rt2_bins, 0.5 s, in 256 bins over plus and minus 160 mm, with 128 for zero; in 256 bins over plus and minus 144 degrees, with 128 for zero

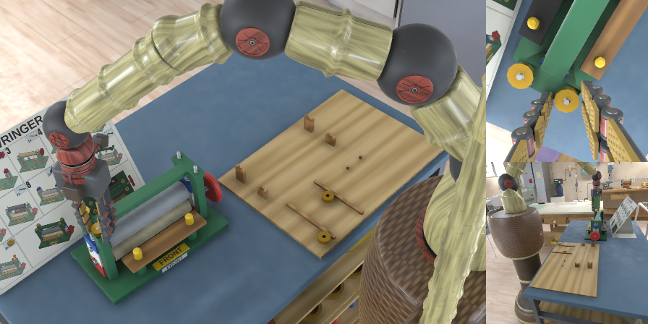R 610 412 1049, 1 0 -100, -88 -48 0, 35. Base. Camera -245 782 2110, 52 -47 -71, -70 -71 -4

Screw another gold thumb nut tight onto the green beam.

0 128 128 128 128 128 125 217 128 128 128
